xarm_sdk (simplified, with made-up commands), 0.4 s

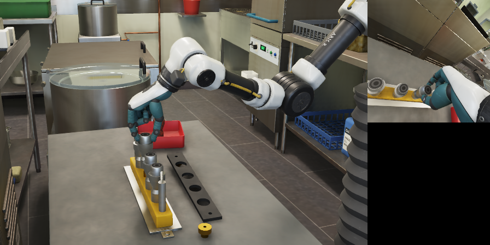R 578 -405 146, 0 0 -100, 77 -63 0, 12, tips 15 27 125, 15 64 126, 6 45 63, -10 42 56, -22 41 51. Base. Camera 1088 447 538, -56 -76 -34, -81 59 0
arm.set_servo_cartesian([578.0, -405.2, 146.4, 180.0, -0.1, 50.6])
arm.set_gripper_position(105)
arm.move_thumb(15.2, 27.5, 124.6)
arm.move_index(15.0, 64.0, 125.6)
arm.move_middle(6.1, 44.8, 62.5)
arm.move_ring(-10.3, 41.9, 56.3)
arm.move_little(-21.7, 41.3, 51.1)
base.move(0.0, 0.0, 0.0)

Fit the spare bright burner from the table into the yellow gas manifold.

arm.set_servo_cartesian([577.7, -407.1, 134.6, 180.2, -0.8, 50.6])
arm.set_gripper_position(0)
arm.move_thumb(17.0, 45.3, 119.6)
arm.move_index(17.8, 46.8, 119.9)
arm.move_middle(6.0, 44.8, 62.5)
arm.move_ring(-10.5, 42.1, 56.1)
arm.move_little(-21.3, 41.3, 51.0)
base.move(0.1, -0.2, 0.0)
